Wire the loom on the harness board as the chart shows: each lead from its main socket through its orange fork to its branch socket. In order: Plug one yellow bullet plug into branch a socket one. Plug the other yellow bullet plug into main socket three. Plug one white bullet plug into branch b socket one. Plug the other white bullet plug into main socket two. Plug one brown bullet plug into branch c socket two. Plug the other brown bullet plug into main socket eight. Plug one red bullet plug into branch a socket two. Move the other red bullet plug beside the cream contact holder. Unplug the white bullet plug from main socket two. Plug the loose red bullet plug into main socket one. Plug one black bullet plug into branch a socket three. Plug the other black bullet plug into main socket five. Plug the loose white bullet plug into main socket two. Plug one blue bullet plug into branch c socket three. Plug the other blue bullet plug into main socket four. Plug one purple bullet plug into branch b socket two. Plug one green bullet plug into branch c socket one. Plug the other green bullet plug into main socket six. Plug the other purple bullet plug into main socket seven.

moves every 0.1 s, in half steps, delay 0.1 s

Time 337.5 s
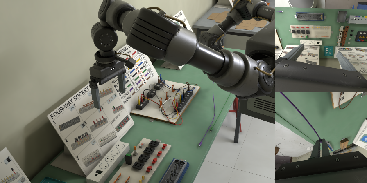C529 R594721689520584550425481563008e621621669 L469646494500600500439500421110e504573444

R423450491488522531500
R425460492488524532500
R424470490490524532500
R424476490490522530500
R424478490488522531500
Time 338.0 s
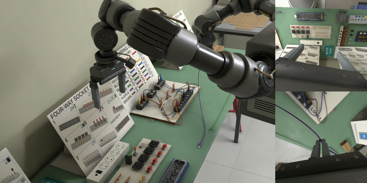C529 R574710686505592539446469579008e621616669 L469646494500600500439500421110e504573444

R424478490488522532500
R426480490490524532500
R429484491490522532500
R427488492490522532500
R427492492488522532500
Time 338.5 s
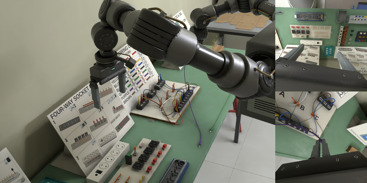C529 R555706684486594531473467590008e620617669 L469646494500600500439500421110e504573444

R426498490488524531500
R428502489488524531500
R428504489490522532500
R430506489490522532500
R431508491490522532500
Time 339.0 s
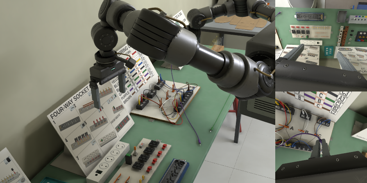C529 R536706681466590526501472596008e616623668 L469646494500600500439500421110e504573444

R431512491490522532500
R430518489490522532500
R428524489488524532500
R430532489490524532500
R435538490490522530500
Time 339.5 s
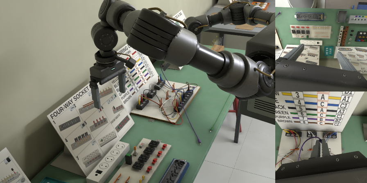C529 R518710679448581527527486595008e612635665 L469646494500600500439500421110e504573444

R443546489491518527500
R454550492494516523500
R467556495497512518500
R478554496497508511500
R489550497498504507500
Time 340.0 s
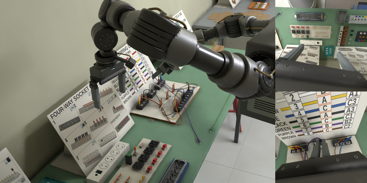C529 R505722677437572530542499591008e607649659 L469646494500600500439500421110e504573444

R495546497
R502538499
R502530499
R502524499
R500520500
